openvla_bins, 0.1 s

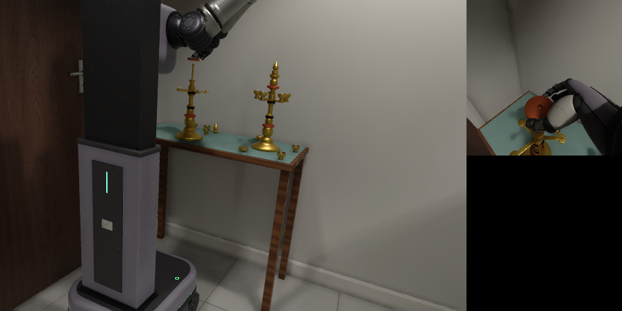R -180 -446 1429, -75 60 27, 15 -24 96, 33, tips 13 9 104, 12 70 105, 5 38 53, -8 36 47. Base. Camera 1089, 10 -96 -25

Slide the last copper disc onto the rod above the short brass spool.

127 132 129 129 128 128 56 128 128 128 128 128 128 128 128 128 128 128 128 128 128 128
